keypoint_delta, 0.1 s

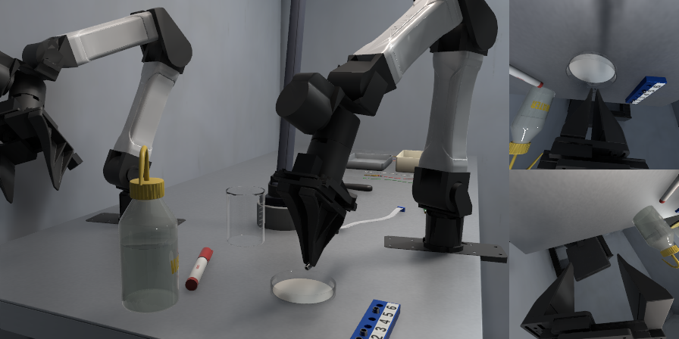R -349 169 758, 18 67 -72, 96 -27 -1, 75. L 79 234 638, -34 84 -42, 78 0 -62, 7. Camera 285, 0 18 98, 100 0 0

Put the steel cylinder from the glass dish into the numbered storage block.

L499485483507512520511509510
